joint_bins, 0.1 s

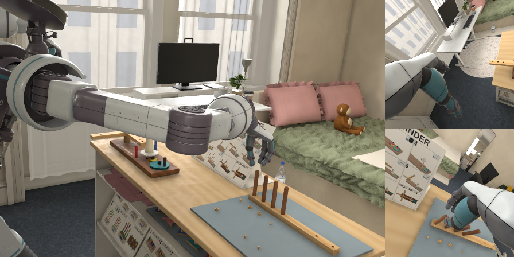R joints 104 76 -87 101 59 -61 52, 739 -530 178, 0 0 -100, 95 -31 0, 24, tips 21 36 153, 34 80 155, 9 81 154. L joints 71 119 -40 130 80 -67 61, 453 576 383, 0 0 -100, -82 -57 0, 119, tips 21 14 152, 30 -130 154, 6 -130 154. Torso joints 487. Base. Camera -526 -1398 755, 68 67 -29, 71 -70 7

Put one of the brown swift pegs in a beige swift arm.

127 128 128 128 128 129 128 51 128 128 128 128 128 128 128 128 128 128 128 128 128 128 128 128 255 128 128 128 128 128 128 128 128 128 128 128 128 128
